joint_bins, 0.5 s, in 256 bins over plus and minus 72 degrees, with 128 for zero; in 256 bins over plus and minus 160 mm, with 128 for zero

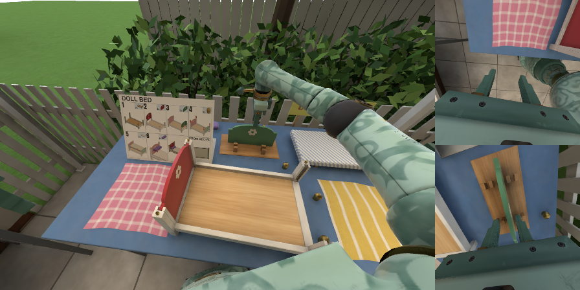R joints 84 32 -71 53 111 -114 -12, 618 -313 962, 0 0 -100, 93 -36 0, 34. L joints 76 75 -47 131 160 -145 86, 337 333 1103, -1 1 -100, -48 -88 0, 50. Torso joints 340. Base. Head -14 47. Camera 142 -19 1376, 66 -16 -73, -24 -97 0

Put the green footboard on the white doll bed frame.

121 124 129 119 118 140 118 69 128 128 128 128 128 128 128 116 128 128 128 128 128 128
